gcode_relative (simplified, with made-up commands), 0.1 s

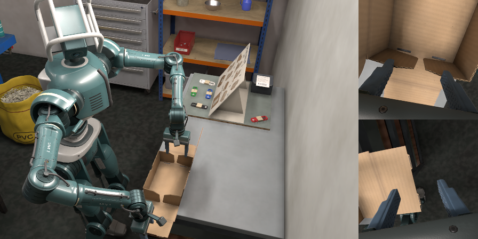R 429 -366 53, 12 16 -98, 0 -99 -16, 60. L 442 27 83, 2 0 -100, -100 0 -2, 75. Base. Camera 673 -1051 1174, -16 76 -63, 97 23 3

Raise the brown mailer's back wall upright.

T1 G91 G1 X0.8 Y-9.5 Z-8.6 A1.4 B2.2 C0.4 S60.2
T2 G91 G1 X0.0 Y0.0 Z0.0 A0.0 B0.0 C0.0 S76.7
